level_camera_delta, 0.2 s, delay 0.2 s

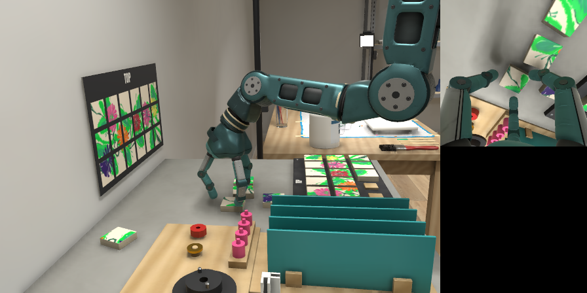R 7 331 786, 0 100 0, 98 0 -18, 63, tips 0 -40 153, 34 20 152, -34 20 152. Base. Camera 366, -1 27 96, 100 5 0

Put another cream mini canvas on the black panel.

R500518501500500500502t500499500i501501500m499501500 B500500500
